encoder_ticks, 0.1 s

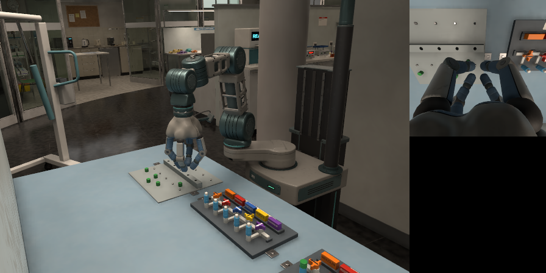R joints 33 -59 6 97 -1 77 -20, 511 69 93, 0 0 -100, 68 73 0, 22, tips 0 -20 158, 21 0 157, 0 21 157, -20 0 157. Torso joints 497. Base. Camera 928 916 502, -47 -82 -32, -86 51 -3
2421,1373,2116,3156,2038,2921,1823,22,0,-20,158,21,0,157,0,21,157,-20,0,157,497,0,0,2048

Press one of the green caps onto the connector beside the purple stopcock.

2471,1356,2148,3122,2057,2923,1773,21,0,-20,158,21,0,157,0,21,157,-20,0,157,496,0,0,2048
